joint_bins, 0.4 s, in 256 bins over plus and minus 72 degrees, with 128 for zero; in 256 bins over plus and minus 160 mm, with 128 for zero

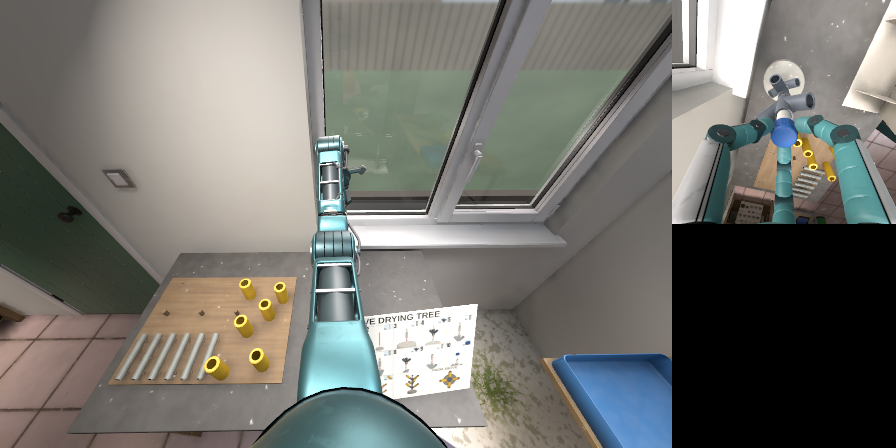R joints -10 68 54 -8 -83 -169, 712 98 397, 0 0 -100, -100 4 0, 29, tips 0 -22 153, 20 12 153, -19 11 153. Torso joints 777. Base. Head 8 43. Camera 112 12 877, 72 10 -68, 14 -99 0

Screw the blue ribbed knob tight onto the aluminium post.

123 135 110 96 123 176 19 128 133 125 119 123 124 137 123 123 128 128 128 128 128 128
